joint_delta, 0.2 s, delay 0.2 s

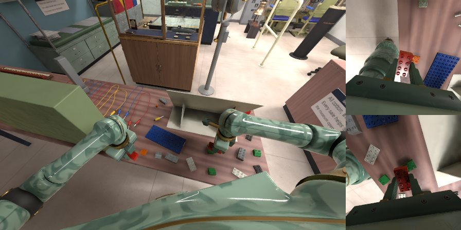R joints 28 62 -53 134 88 -109 46, 288 -262 92, 0 0 -100, 78 -62 0, 30. L joints 36 29 -55 119 99 -140 -11, 346 130 96, -1 0 -100, 76 -65 -1, 30. Torso joints 384. Base. Camera 122 -17 614, 60 -14 -79, -23 -97 0

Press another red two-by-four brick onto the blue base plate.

R585347441414530395596490 L570428512374509496500470 B500500500
